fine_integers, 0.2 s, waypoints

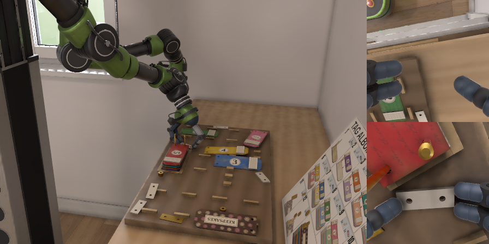R 409 225 23, 1 0 -100, -90 43 0, 50, tips 0 -34 131, 12 33 132, -12 33 133. L 318 469 132, 0 0 -100, 27 96 0, 50, tips 0 34 131, 12 -33 133, -12 -33 133. Base. Camera 638 -930 583, -19 91 -37, 98 21 1
40914,22463,2317,-16680,26533,3,4992,0,-3388,13110,1152,3320,13233,-1151,3307,13257,31818,46880,13198,4210,31083,3,5027,0,3444,13119,1152,-3289,13275,-1152,-3298,13265,0,0,0

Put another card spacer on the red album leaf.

40886,22508,2321,-16685,26549,22,3002,0,-1811,12412,1152,1998,12728,-1152,2187,12836,31905,46835,13187,4265,31120,-55,4958,0,3426,13142,1152,-3332,13276,-1151,-3341,13266,30,58,8
